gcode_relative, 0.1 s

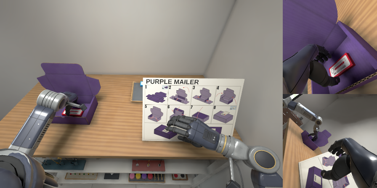R 368 -59 143, 37 65 -66, 2 70 71, 60, tips 15 10 124, 21 85 126, 4 85 125, -12 86 121, -27 87 109. L 455 482 53, -2 38 -93, -99 -16 -4, 61, tips 18 -7 125, 21 -83 125, 4 -83 125, -12 -83 122, -28 -86 109. Base. Head 12 44. Camera 112 18 574, 70 15 -69, 21 -98 0

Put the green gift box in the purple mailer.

T1 G91 G1 X0.0 Y0.0 Z0.0 A0.0 B0.0 C0.0 S59.9
T2 G91 G1 X-0.6 Y-1.5 Z18.6 A0.0 B0.0 C-0.5 S57.5
